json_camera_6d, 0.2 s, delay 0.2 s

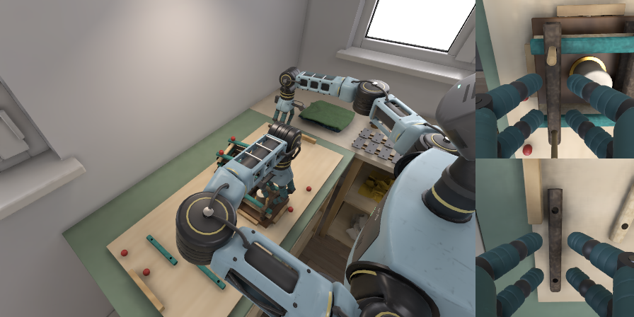R 209 -163 1070, 0 73 68, -64 53 -56, 20, tips 19 -18 131, 19 19 131, -19 18 131, -19 -18 131. L 115 110 720, 1 73 69, -75 -45 49, 20, tips 19 18 131, 19 -18 131, -19 -18 131, -19 18 131. Base. Camera 681, -1 -73 -69
{"right": {"position": [0.209, -0.163, 1.070], "rotation": [0.770, 0.436, -0.466, -0.638, 0.527, -0.561], "gripper": 0.020, "thumb": [0.019, -0.018, 0.131], "index": [0.019, 0.019, 0.131], "middle": [-0.019, 0.018, 0.131], "ring": [-0.019, -0.018, 0.131]}, "left": {"position": [0.115, 0.110, 0.720], "rotation": [-0.666, 0.515, -0.540, -0.746, -0.454, 0.487], "gripper": 0.020, "thumb": [0.019, 0.018, 0.131], "index": [0.019, -0.018, 0.131], "middle": [-0.019, -0.018, 0.131], "ring": [-0.019, 0.018, 0.131]}, "base": [0.000, 0.000, 0.000]}

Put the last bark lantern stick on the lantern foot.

{"right": {"position": [0.203, -0.145, 1.095], "rotation": [0.770, 0.436, -0.466, -0.638, 0.528, -0.560], "gripper": 0.020, "thumb": [0.019, -0.018, 0.131], "index": [0.019, 0.019, 0.131], "middle": [-0.019, 0.018, 0.132], "ring": [-0.019, -0.018, 0.131]}, "left": {"position": [0.069, 0.104, 0.661], "rotation": [-0.938, 0.243, -0.248, -0.348, -0.642, 0.684], "gripper": 0.019, "thumb": [0.019, 0.017, 0.131], "index": [0.019, -0.018, 0.131], "middle": [-0.019, -0.018, 0.131], "ring": [-0.019, 0.018, 0.131]}, "base": [0.000, 0.000, 0.000]}
